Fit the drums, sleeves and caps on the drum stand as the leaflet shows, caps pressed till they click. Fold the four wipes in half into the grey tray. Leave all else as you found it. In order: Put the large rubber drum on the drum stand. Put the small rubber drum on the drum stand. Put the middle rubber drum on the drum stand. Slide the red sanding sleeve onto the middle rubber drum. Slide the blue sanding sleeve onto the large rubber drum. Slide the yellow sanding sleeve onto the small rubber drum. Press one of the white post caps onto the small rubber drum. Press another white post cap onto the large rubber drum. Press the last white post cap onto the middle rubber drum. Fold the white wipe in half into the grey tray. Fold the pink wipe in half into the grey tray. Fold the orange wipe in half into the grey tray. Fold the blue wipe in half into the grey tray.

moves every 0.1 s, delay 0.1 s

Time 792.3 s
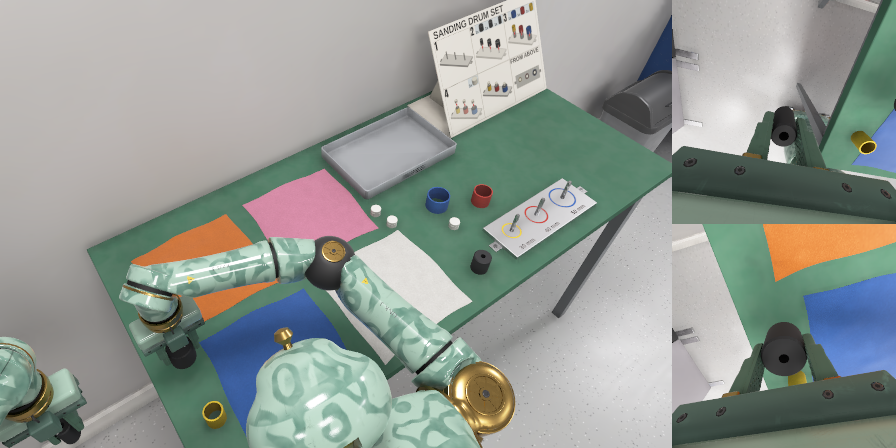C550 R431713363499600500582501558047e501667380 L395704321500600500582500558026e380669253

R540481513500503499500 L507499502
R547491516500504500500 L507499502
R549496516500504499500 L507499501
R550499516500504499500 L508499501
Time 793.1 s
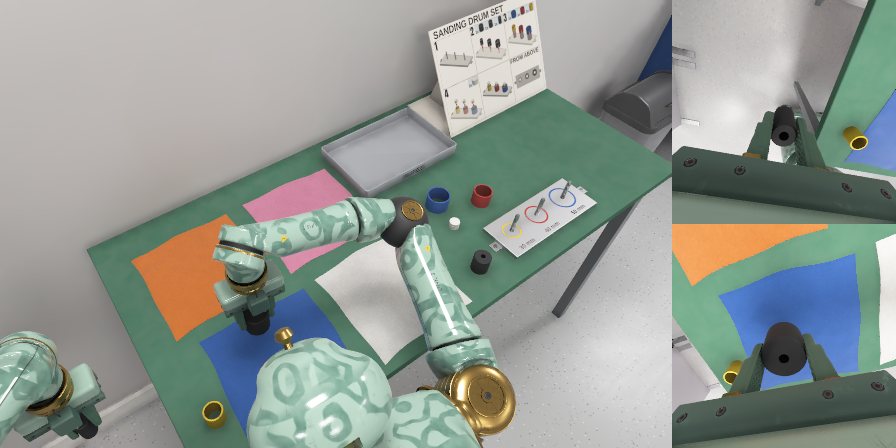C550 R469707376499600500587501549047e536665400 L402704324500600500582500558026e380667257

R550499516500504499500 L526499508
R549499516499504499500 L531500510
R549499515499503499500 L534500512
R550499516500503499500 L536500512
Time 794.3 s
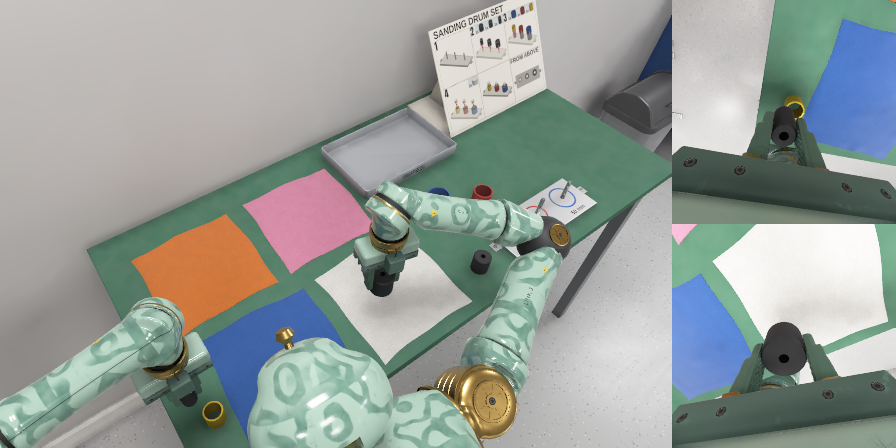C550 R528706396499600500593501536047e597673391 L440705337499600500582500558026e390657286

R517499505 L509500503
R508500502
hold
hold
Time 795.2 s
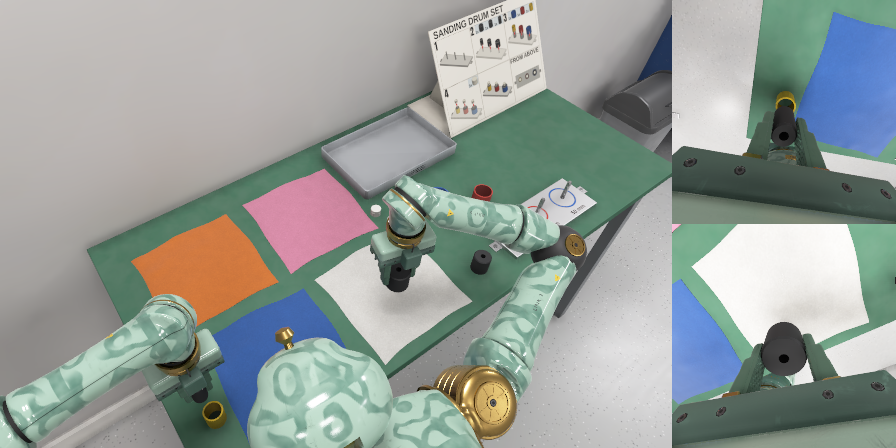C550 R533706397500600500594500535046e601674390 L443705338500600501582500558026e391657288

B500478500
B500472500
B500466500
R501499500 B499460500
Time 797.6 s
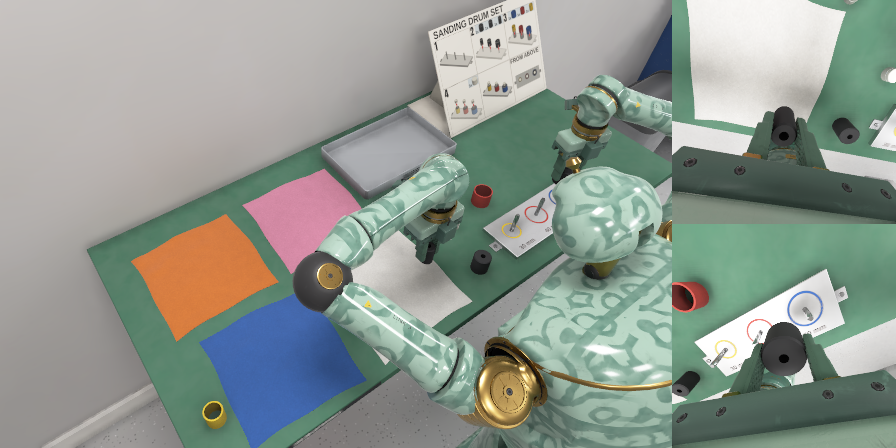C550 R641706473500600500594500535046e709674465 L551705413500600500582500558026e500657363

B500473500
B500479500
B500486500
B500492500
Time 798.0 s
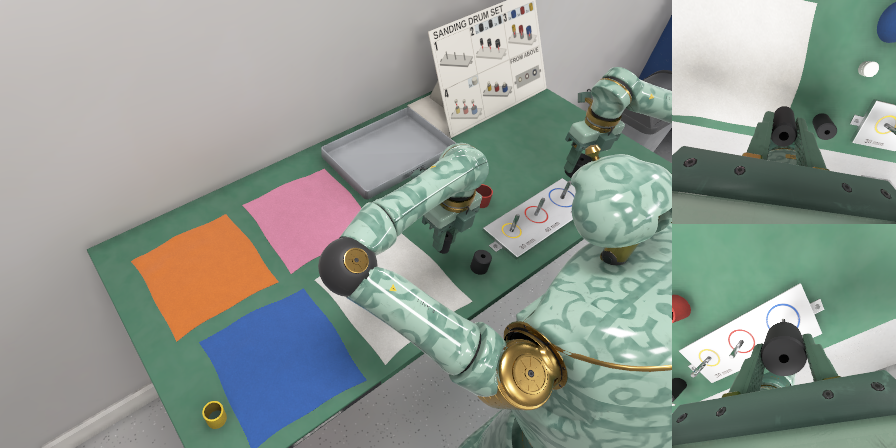C550 R648706478500600500594500535046e716674469 L559705418500600500582500558026e506657368

hold
hold
hold
R499502499
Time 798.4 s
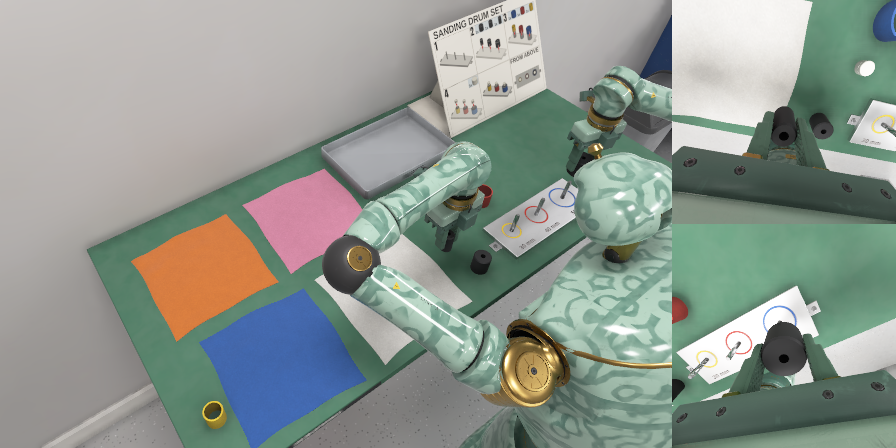C550 R649706478500600500594500535046e717674471 L559705419500600500582500558026e508657369

R498506498
R497509496
R497510496
R497509496
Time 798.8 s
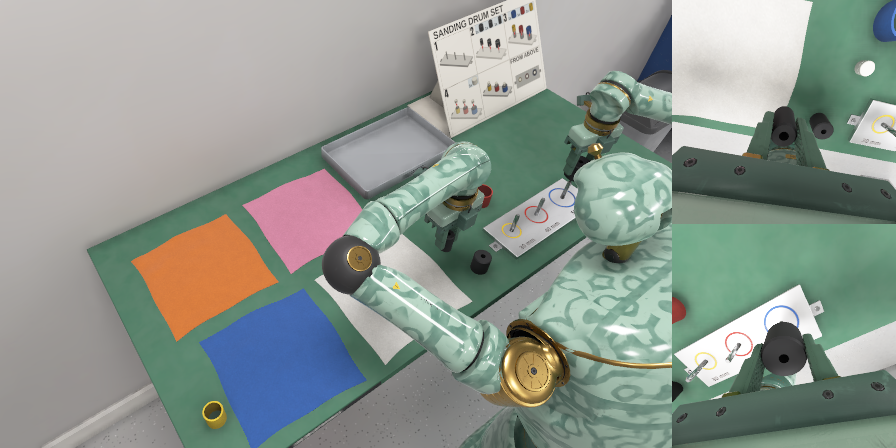C550 R648710477500600500594500535046e717675471 L559705419500600500582500558026e508657369

R498507497
R499504498
hold
hold
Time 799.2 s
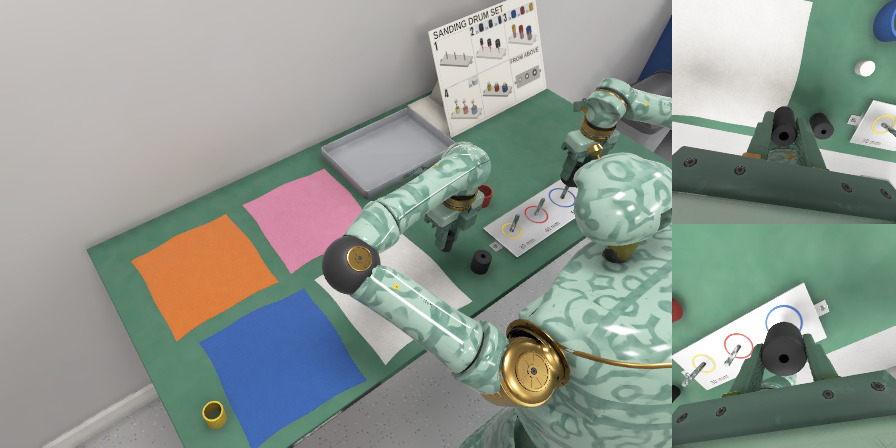C550 R647712477500600500594500535046e717676471 L559705419500600500582500558026e508657369

hold
hold
hold
R500498499
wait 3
R501501500
R500503500
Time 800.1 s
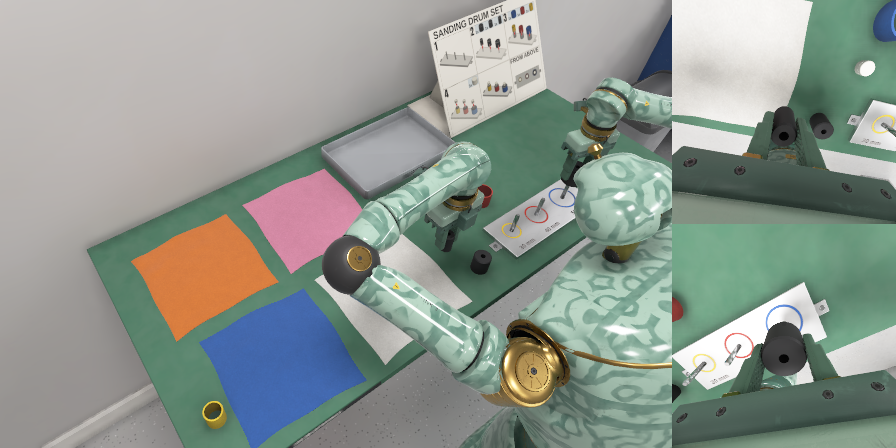C550 R647712477500600500594500535046e717676471 L559705419500600500582500558026e508657369

R500504500
R500504500
R501504500
R501504499
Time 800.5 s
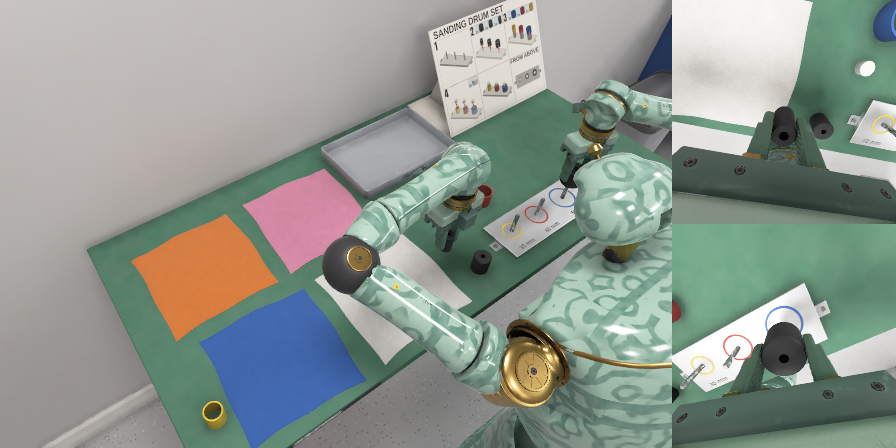C550 R647714477500600500594500535046e717677471 L559705419500600500582500558026e508657369

hold
hold
R500499500
hold
hold
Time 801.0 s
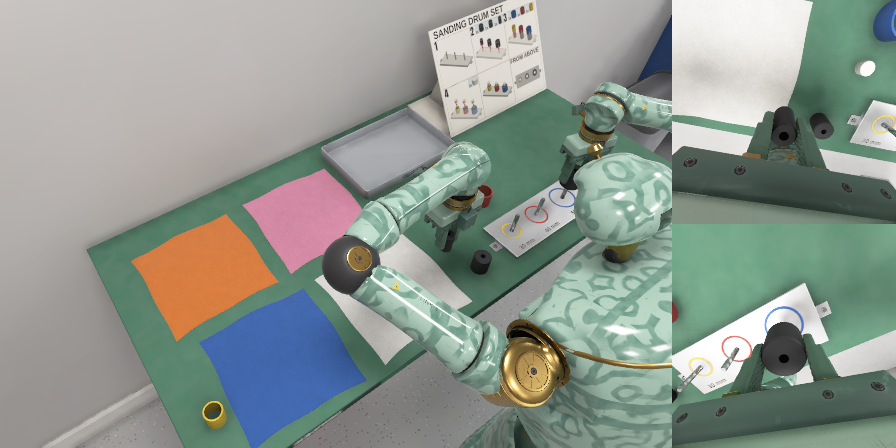C550 R647715477500600500594500535046e717677471 L559705419500600500582500558026e508657369

R500503499
R500507499
R500511500
R501513500
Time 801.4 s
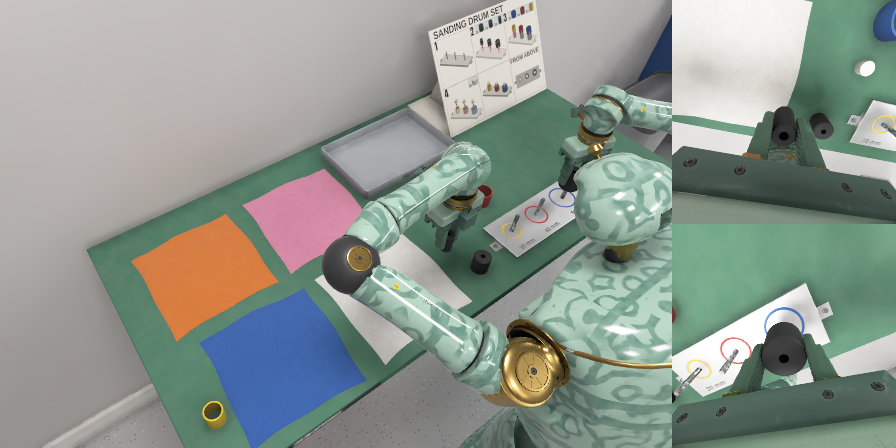C550 R647718477500600500594500535046e718678471 L559705419500600500582500558026e508657369

R501513499
R500513499
R500513500
R500513500
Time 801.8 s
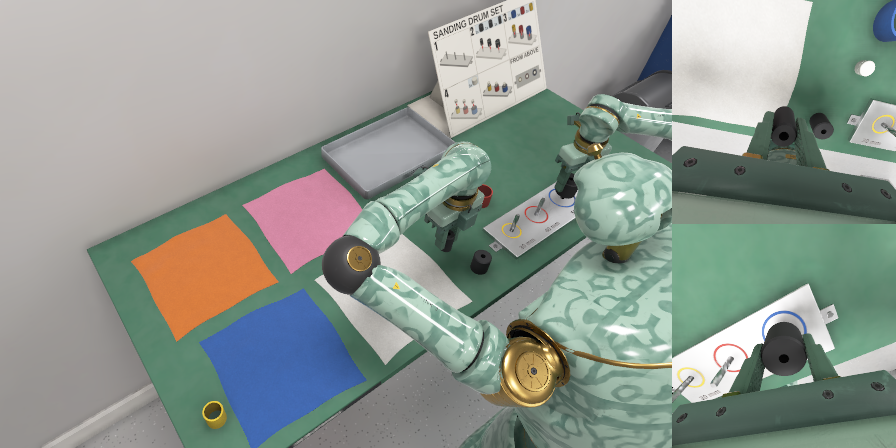C550 R647724477500600500594500535046e718680471 L559705419500600500582500558026e508657369

R500512500
R500510499
hold
hold
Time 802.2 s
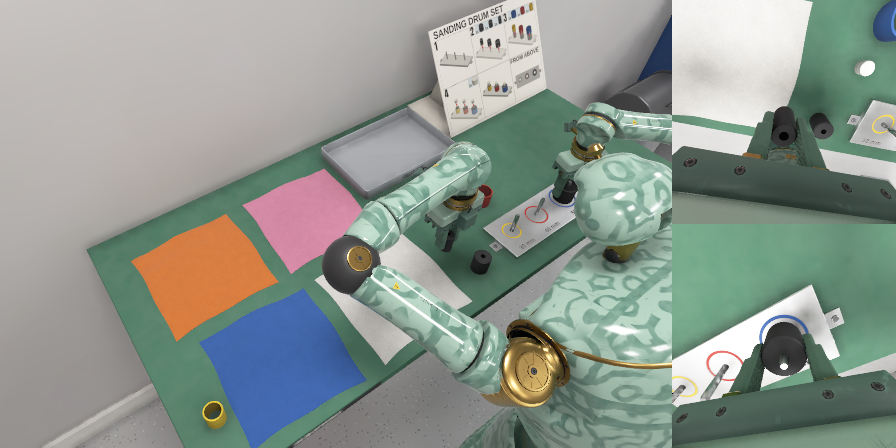C550 R647727477500600500594500535046e719682471 L559705419500600500582500558026e508657369

hold
R500502500500500500522
hold
hold
hold
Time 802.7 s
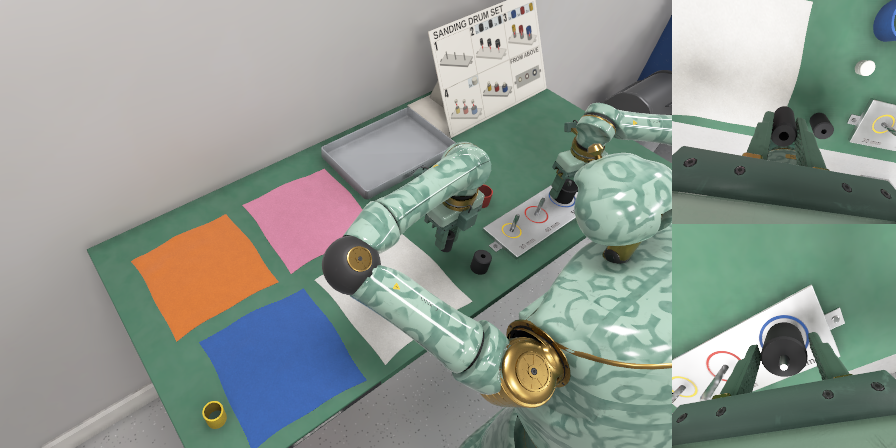C550 R647728477500600500594500535068e719682471 L559705419500600500582500558026e508657369

hold
R501499499
hold
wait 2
R500494499 L505500502
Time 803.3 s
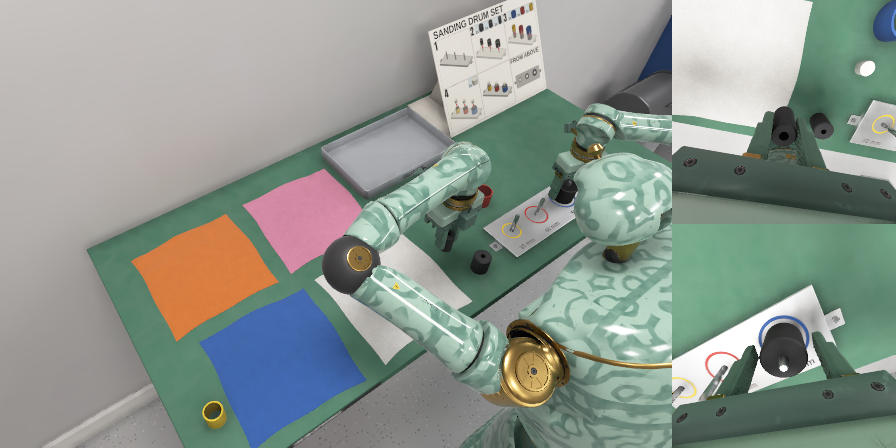C550 R647728477500600500594500535068e719682470 L559705419500600500582500558026e508657369

R500488499 L511500506
R500480500 L521500512
R501473501 L529500516
R503470503 L537500521
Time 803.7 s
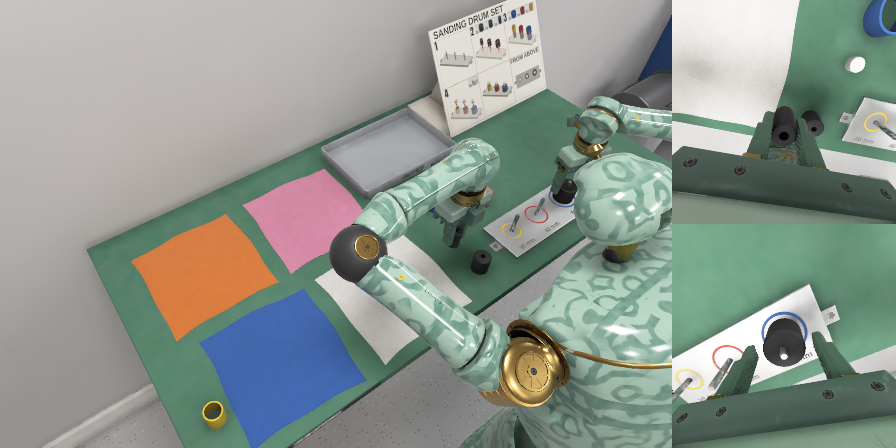C550 R647722477500600500594500535068e719681471 L566706423500600499582501558026e511656374

R506470506 L542501524
R512476512 L545501525e534497536
R516482517 L545501525e537501536
R514489515 L545501526
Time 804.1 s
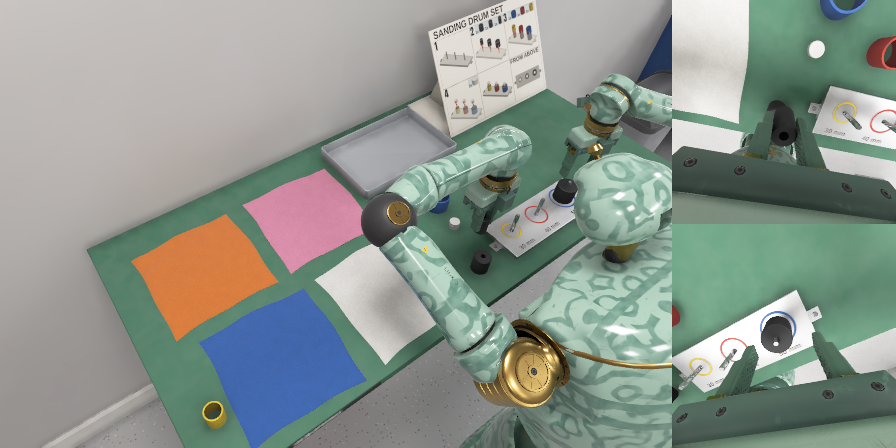C550 R652710482499600500594501535068e720677469 L585706434499600499582501558026e527653392

R509493510 L543501525
R505497505 L537502521
L530503518
L524505515
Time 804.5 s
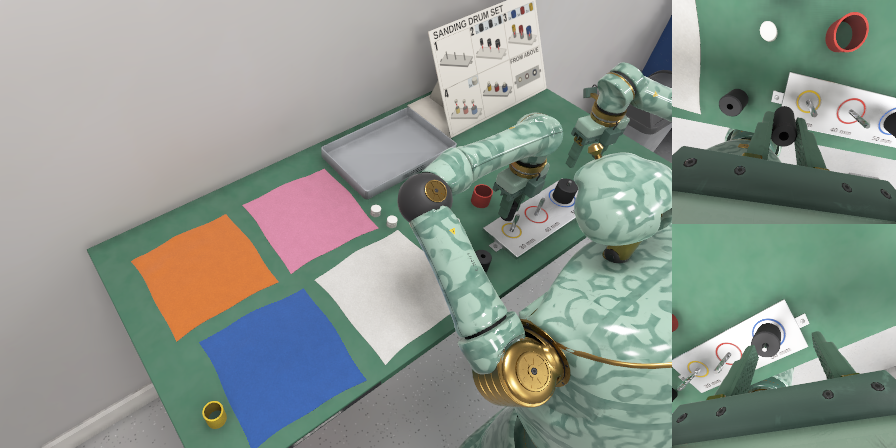C550 R654708485500600500594500535068e721677469 L601707444500600499582501558026e542653402

L520508512
L515508509
L511506507
L506503504
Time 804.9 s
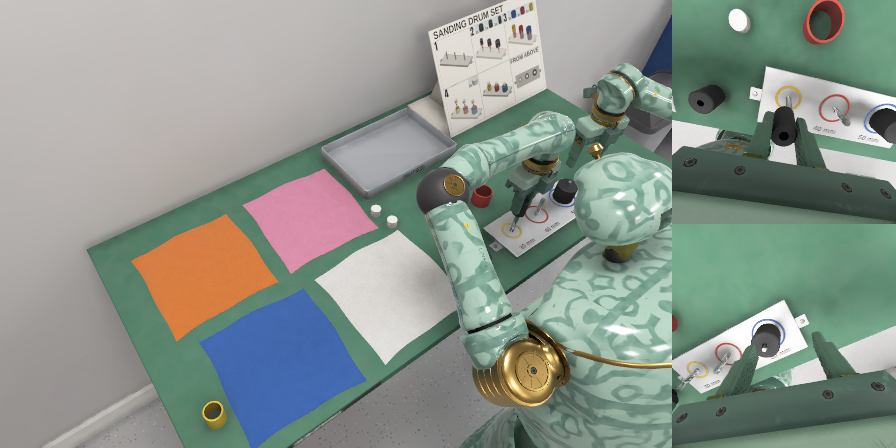C550 R654708485500600500594500535068e721677469 L607710448500600499582500558026e549655406

hold
hold
hold
L499502500
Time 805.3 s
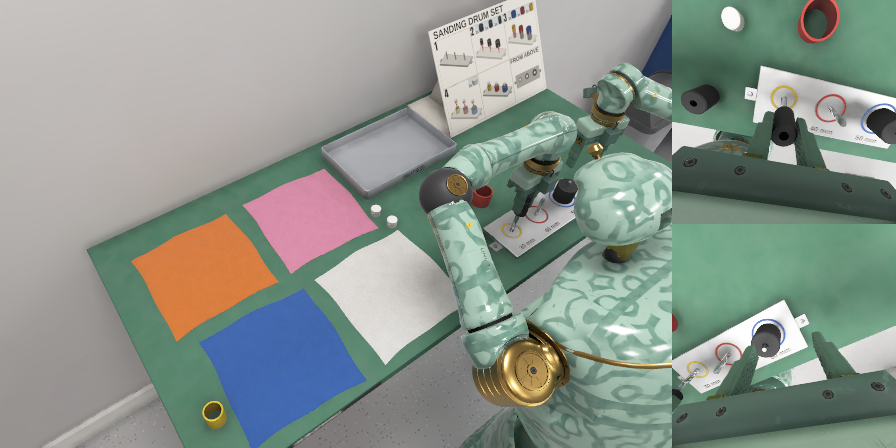C550 R654708485500600500594500535068e721677469 L608711449500600500582500558026e550656406

L499505500501500501500
L499506500
L500505499
L500505499
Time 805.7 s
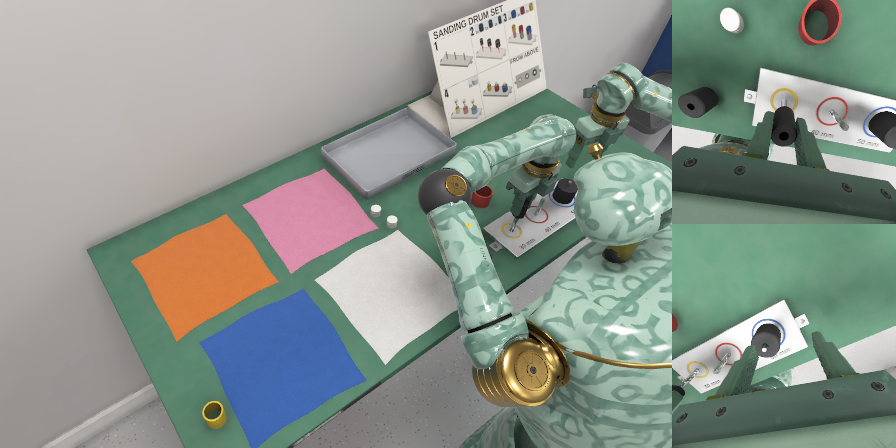C550 R654708485500600500594500535068e721677469 L608713449499600500582500558026e549657407

L500504499
L500503499
hold
hold
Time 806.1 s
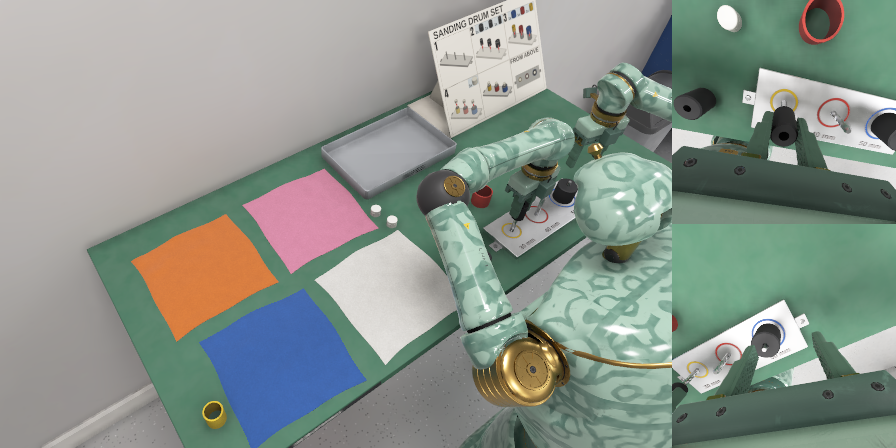C550 R654708485500600500594500535068e721677469 L608715449499600501582500558028e549657407

hold
L500503499
L500508499e497510503
L500512499e497512504
L500513500e499508503
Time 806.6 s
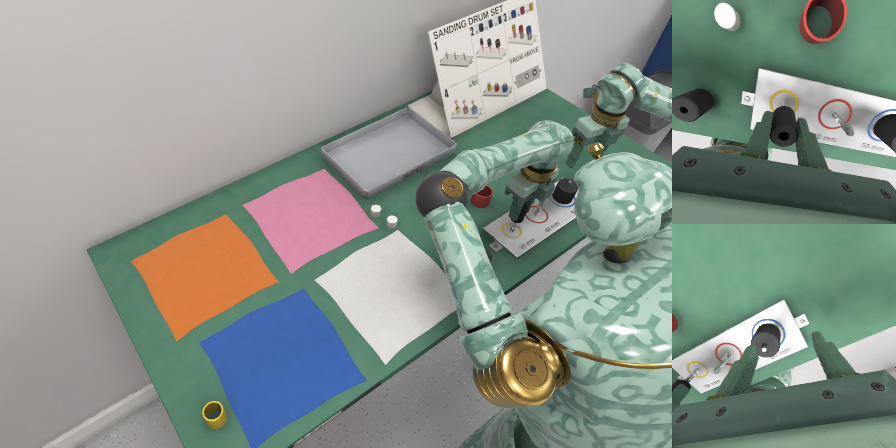C550 R654708485500600500594500535068e721677469 L608718449499600501582500558029e548660408

L500513499e500507503
L500513499
R500499499 L500513499
L500514499
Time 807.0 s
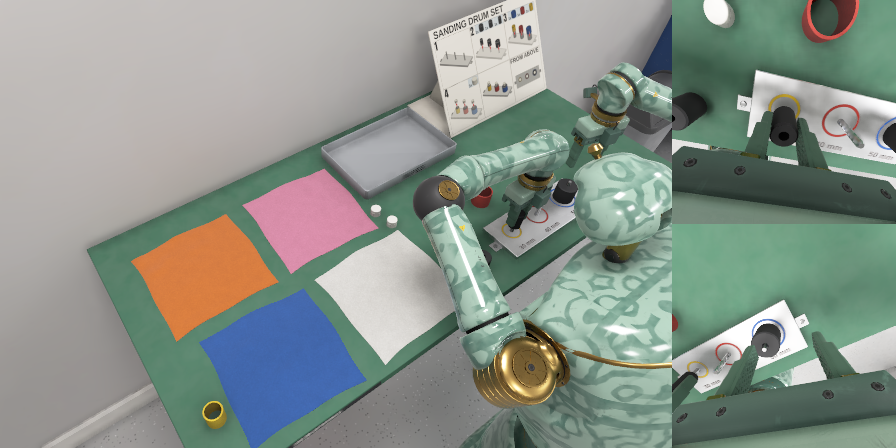C550 R654708485500600500594500535068e721677469 L608723449499600501582500558029e548664409

L500512499
L500509499
L500505499
hold
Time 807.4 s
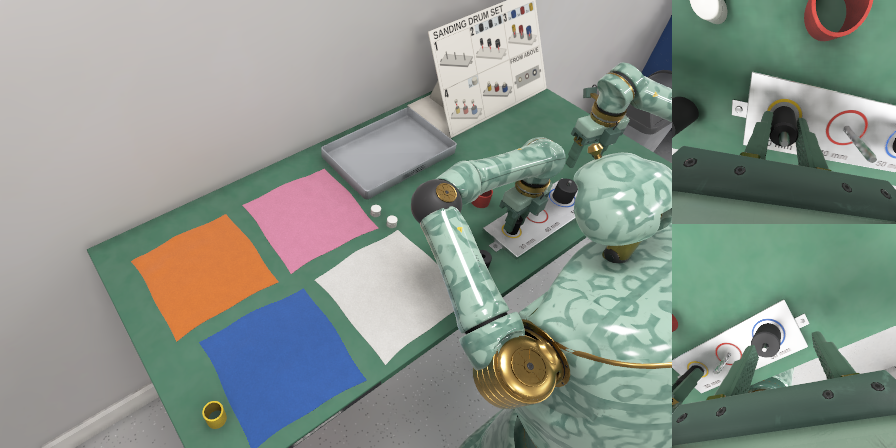C550 R654708485500600500594500535068e721677469 L608727449499600501582500558029e548666409

hold
L500502499500500500521
hold
L500501500
hold
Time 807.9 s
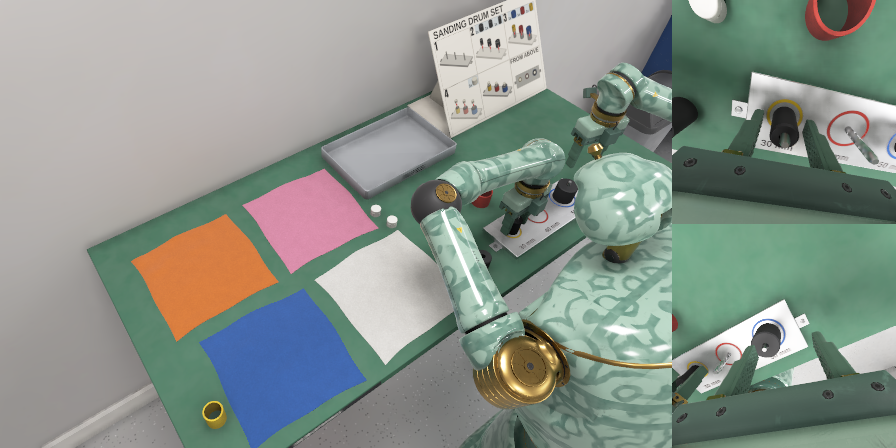C550 R654708485500600500594500535068e720677469 L608728449499600500582500558050e548666410

hold
hold
R498499498 L500493499
R496499497 L500486499
R495499496 L500476500
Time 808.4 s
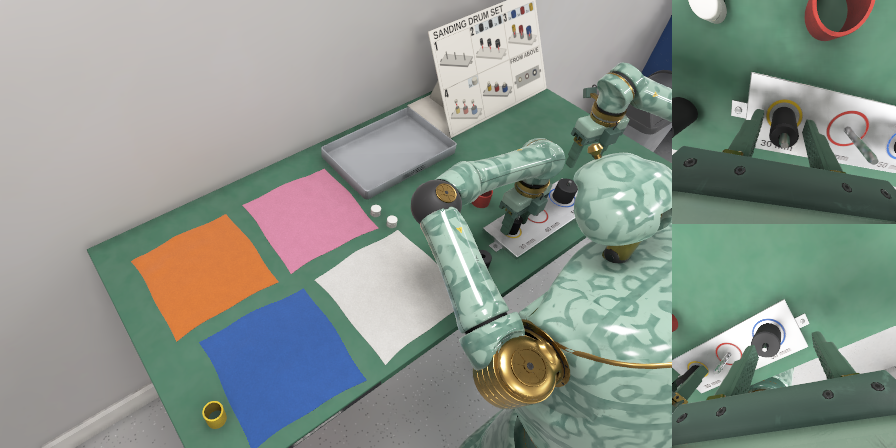C550 R654708484500600500594500535068e720677469 L608726449499600501582500558050e548664409

R495500496 L499469499
R496500496500499500500 L494464496
R496499496 L487466491
R495499496 L473477483500499500500
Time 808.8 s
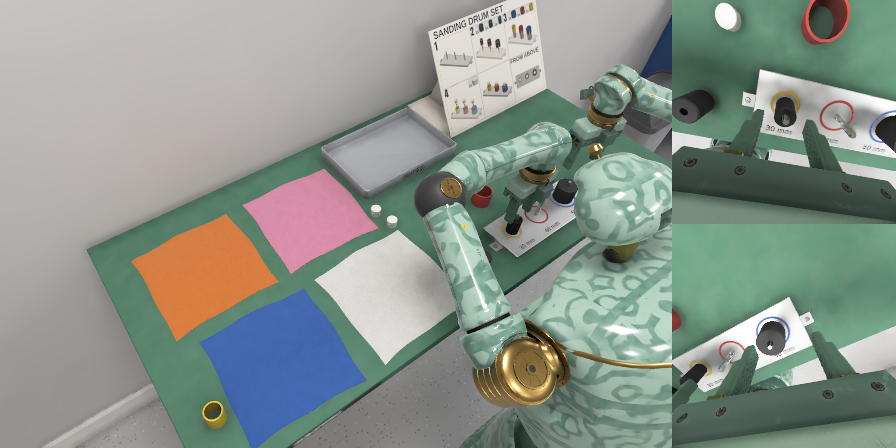C550 R652708483500600500593500536068e719677470 L606713448499600501582500558050e546656405

R495499495 L460489476500499500503e461494478
R492500493500499500500 L453496473499498500500e454501474
R490500491 L451498472
R486500487500498500500 L452499471499499500500
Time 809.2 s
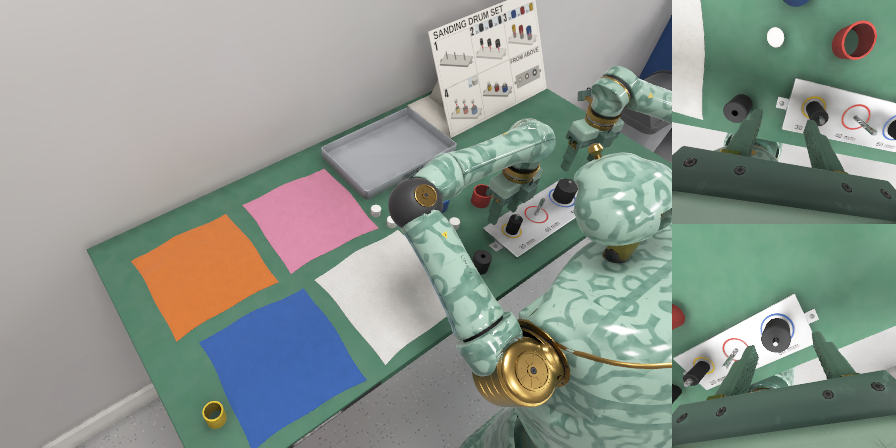C550 R649708481500600500593500537068e716676471 L589708438500600501580499560053e528654394

R482499483500498500500 L452498470499499500500
R480500481500497500500e484491507 L451498470499498500500
R480500481500497500500 L451499471499498501503
R480500481500498500500 L451500471499498501500
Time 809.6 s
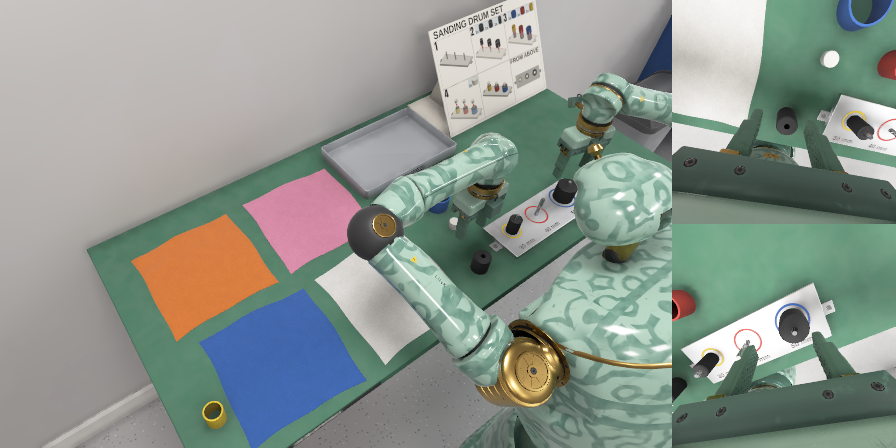C550 R642708475500600500592500539068e712674474 L572708428501600501579499561053e516655381

R480500481500498500500 L451499471e471512454
R479500481500497500500 L451499471499499500500
R479500481500497501500 L451499471499498500500
R480500481500497501500 L452499470
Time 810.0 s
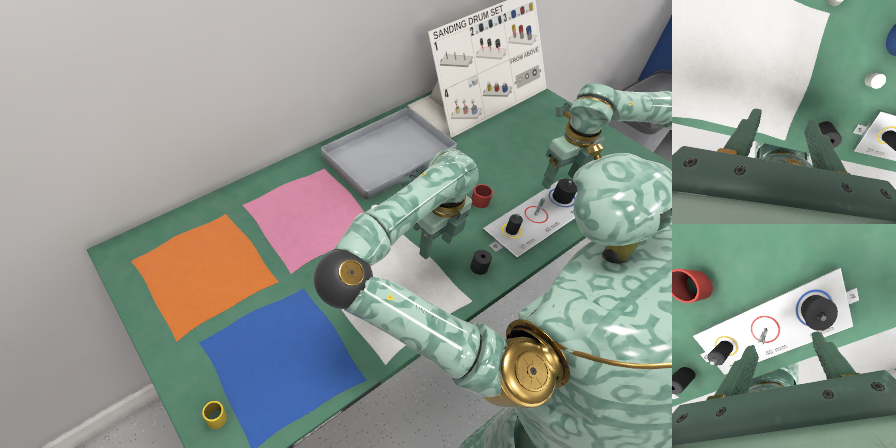C550 R632709466500600500590499543068e700670479 L549707414501600501578499563056e501661356

R481500481500498500497 L453499470499499501503
R480500481500498500500 L452500469499499501500
R479500481499497500500 L452500468499498501500
R479500481 L453500468
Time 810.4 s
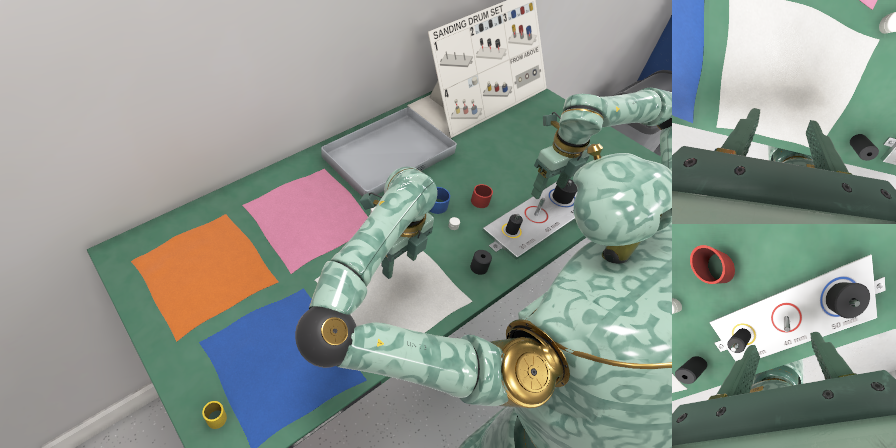C550 R624709458500600500589499546065e688669482 L529707401501600500577499564059e497667335

R480499481500497501500 L454501467500498501500
R480500482 L455501466
R480500481500497500500 L455501465499498500500
R480500481 L455501465
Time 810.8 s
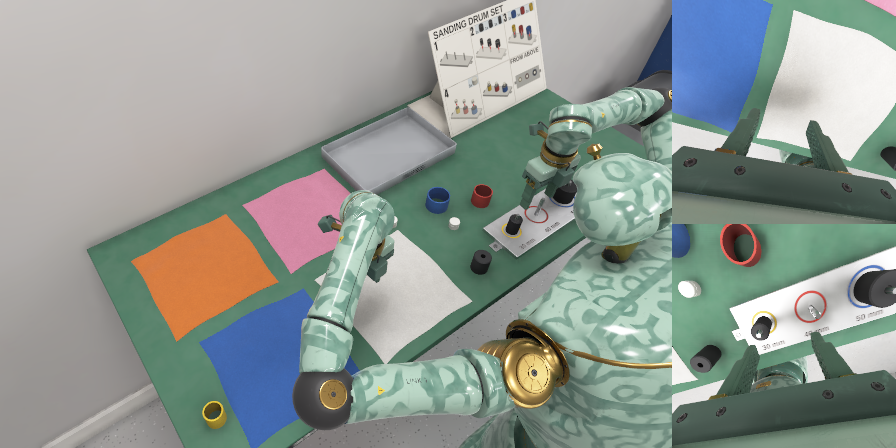C550 R615709450500600500587500549065e676667484 L510707387500600501575499566059e499675317

R480500482500497500500 L455502465499498501500
R480500482 L455502465
R479500481500497501500 L455502465500498501500
R479500481499497501500 L455502465
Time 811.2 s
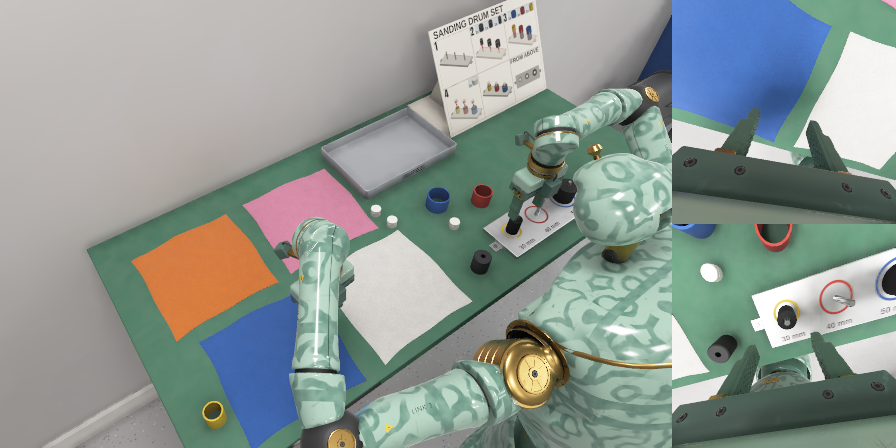C550 R606709443501600501585499552065e662666483 L491708373501600501574499568059e502681305

R480500481499497500500 L455502464499498501500
R480500481500498500500 L455502465
R480501481500498501500 L455501465499498501500
R481502483500498501500 L455501465
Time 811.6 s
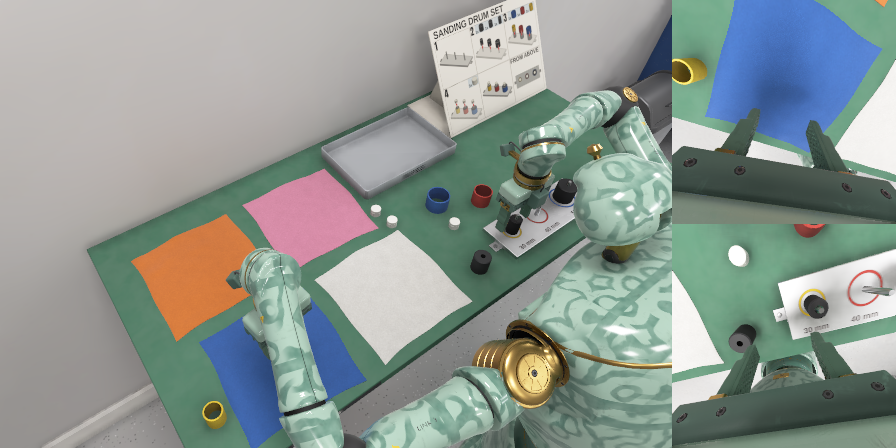C550 R597709434500600500583499556065e650665480 L473709358501600501572499569059e504684301

R483504484500498500500 L456502465500498501500
R485506486 L460504468
R486507487 L465507472
R487509488 L471510478
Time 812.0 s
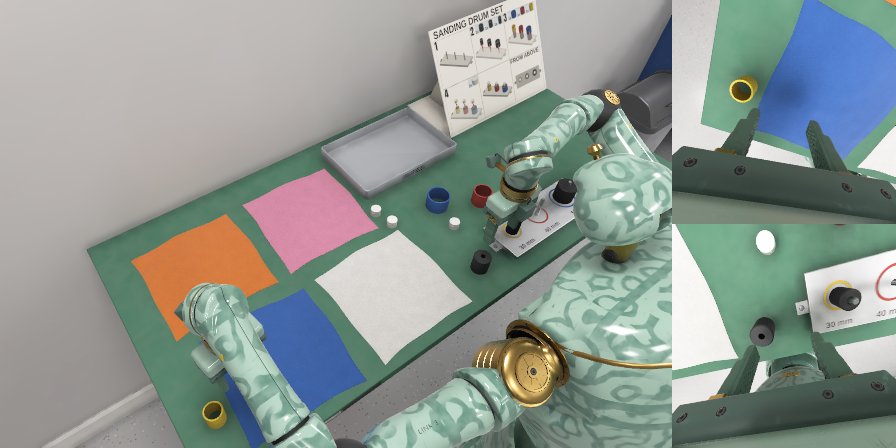C550 R590711428501600500582499558065e641665477 L455710344501600501571498571059e504685301

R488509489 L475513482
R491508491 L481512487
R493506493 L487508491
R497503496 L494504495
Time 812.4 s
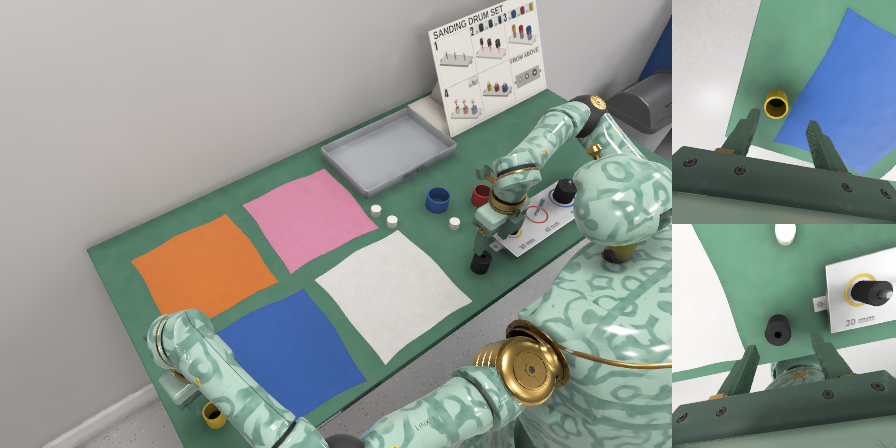C550 R585715424501600500582499558065e635667475 L446715338501600501571499571059e504684302

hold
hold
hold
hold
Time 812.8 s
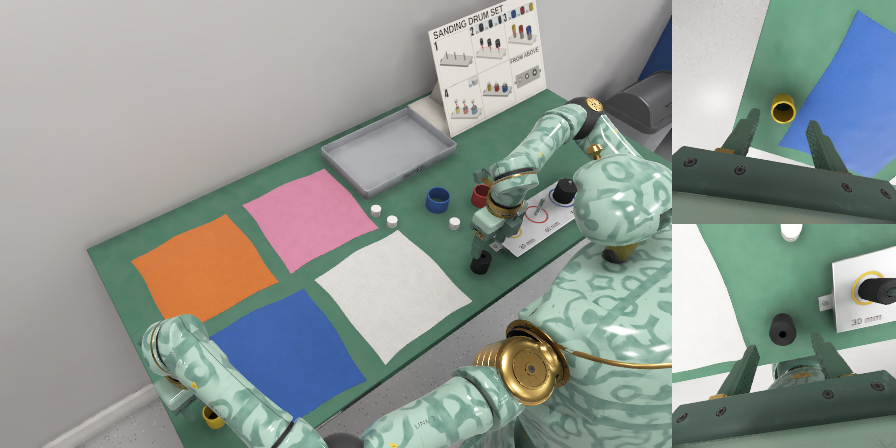C550 R584716423500600500582500558065e635667474 L445716337500600500571499571059e504685302

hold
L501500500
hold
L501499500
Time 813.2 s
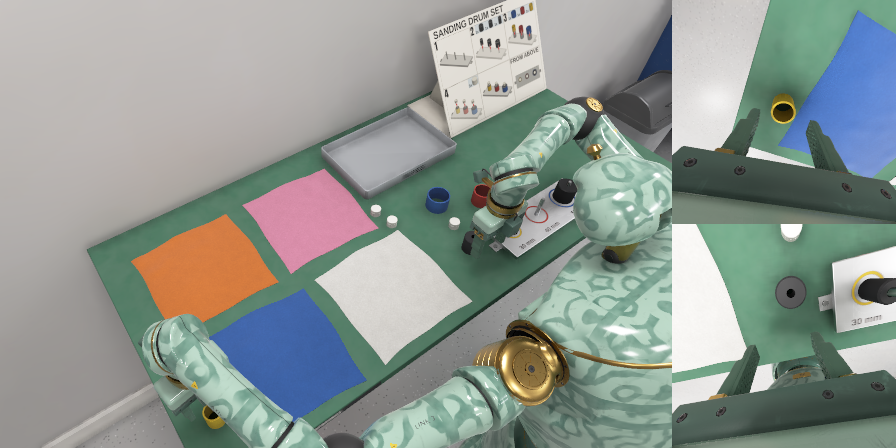C550 R584716423500600500582500558065e635667475 L445716337500600500571500571059e504685302

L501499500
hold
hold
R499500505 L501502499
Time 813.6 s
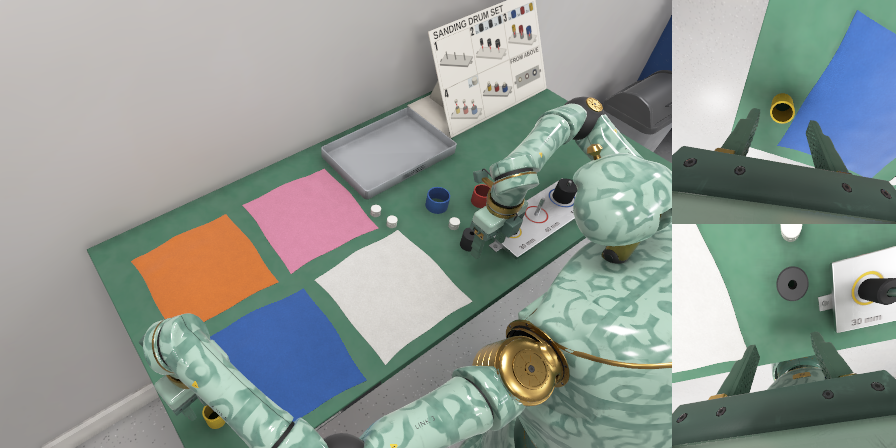C550 R584716423500600500582500558065e635667475 L445716337500600500571500571059e504685302

R498501511 L501505499
R496502520 L501509499
R494503526 L502513499
R493505529 L502515498
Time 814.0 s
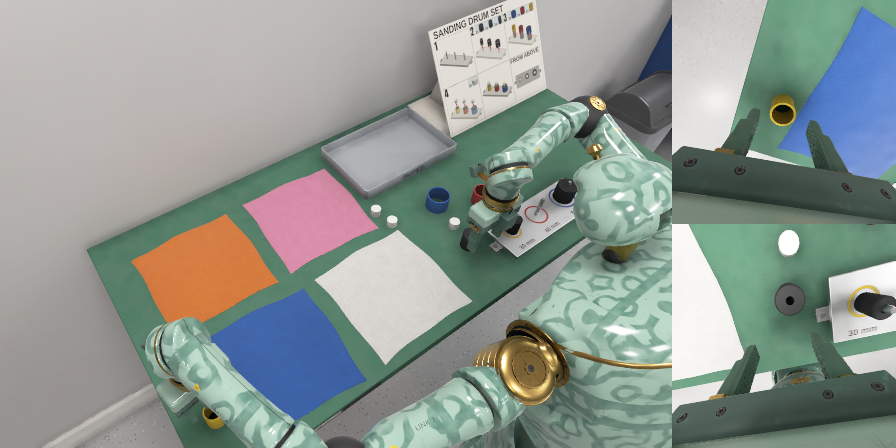C550 R583717431500600500582500558065e638667476 L446720337500600500571500571059e504686301

R494507527500500501496e509508506 L502515498500500501497
R496513520 L501515499
R498518511500500500497 L501514500500500500500
R499521504 L501514499
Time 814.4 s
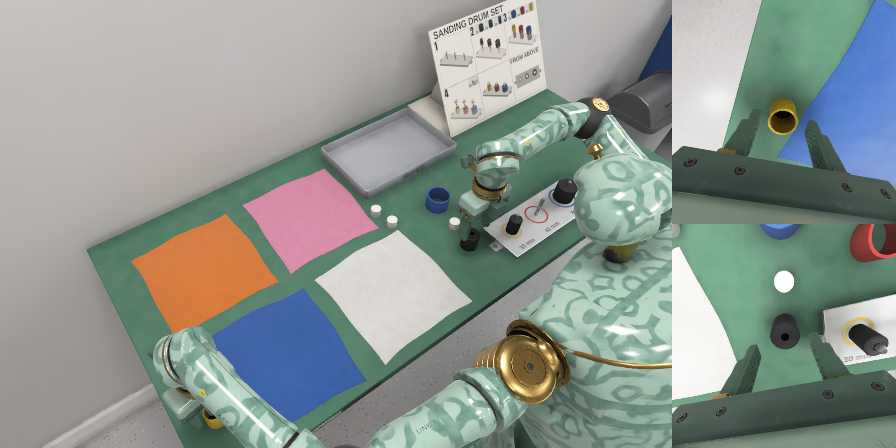C550 R581722440500600500582500558058e641671479 L446726337500600500571500571056e506687298

R500521500 L500513499500500500497
R501518500 L500510499
R501513500 L501507500
R500507500
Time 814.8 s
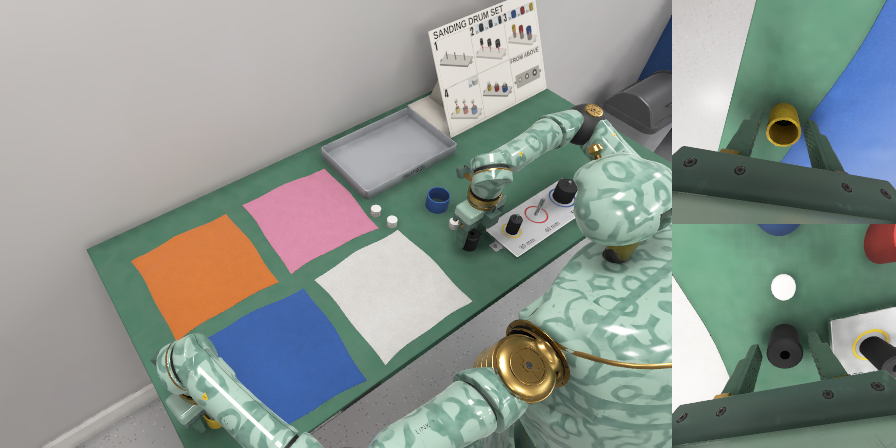C550 R581730440500600500582500558058e641676480 L446731336500600500571500571053e506687298

R500502499
hold
hold
R501499500500500500460 L500500500500500500479
R501500500500500500460
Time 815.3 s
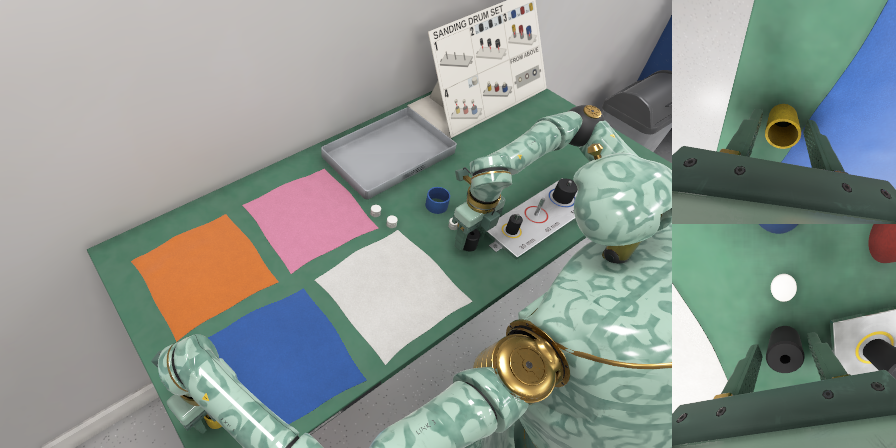C550 R581731440500600500582500558058e641676480 L446731336500600500571500571053e506688298

R500500500500500500460
hold
hold
R501499499500500501460
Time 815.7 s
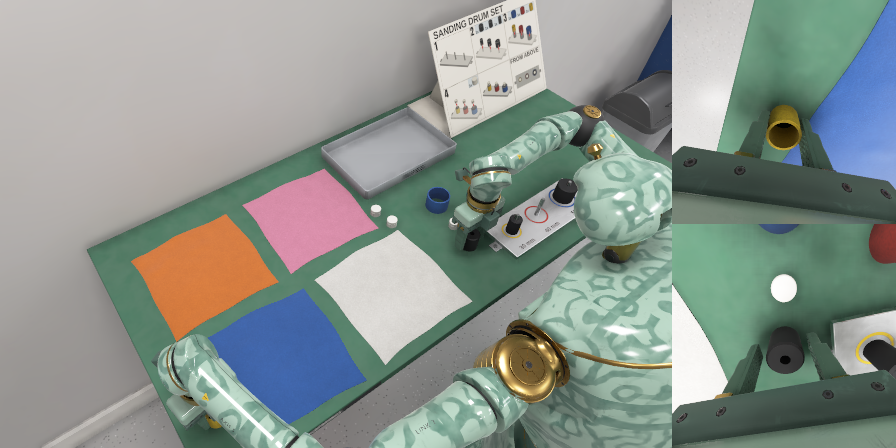C550 R581731440500600500582500558038e641676480 L446731336500600500571500571036e506688298

R501499499500500501490
R501499500500500500490
R500499500500500500490
R500499499500500500490
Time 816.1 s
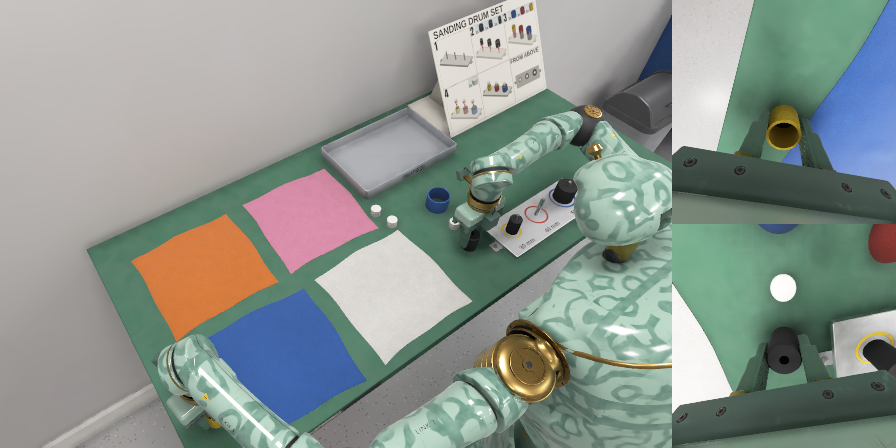C550 R581731440500600500582500558036e641676480 L446731336500600500571500571036e506688298

hold
hold
R501500500
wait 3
R500497500 L501493499
R500494500 L501487499
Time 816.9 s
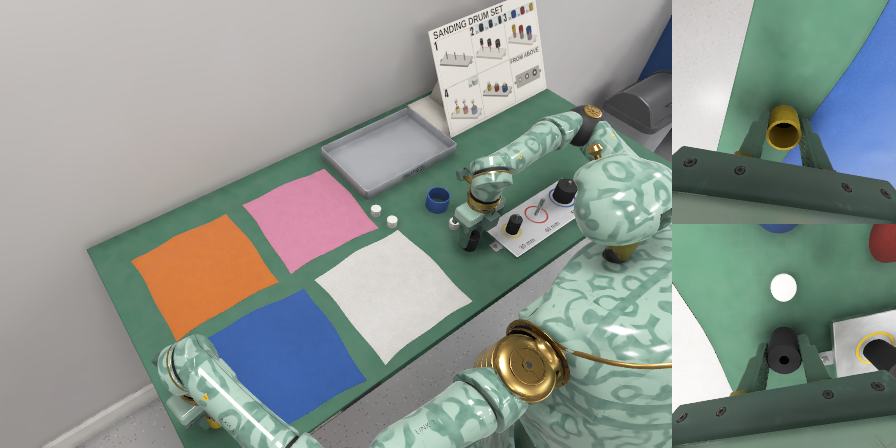C550 R581731440500600500582500558036e641676480 L446731336500600500571500571036e506687298

R501490500 L501477500
R501487499 L501468501
R501483500 L505460503
R500479499 L511458507
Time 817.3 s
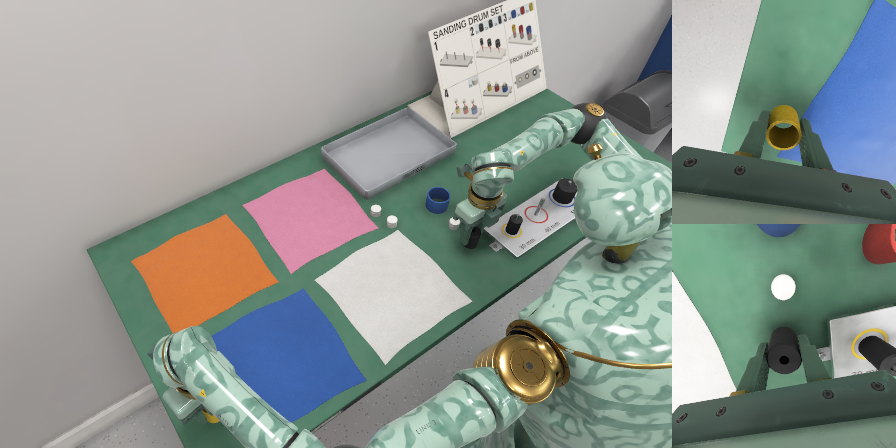C550 R581726440500600500582500558036e642673479 L446720337500600500570500571036e505686300

R500475500 L523467515
R501472500 L533480523500502499500
R503471501 L539491527
R506471502 L542497528500502499500
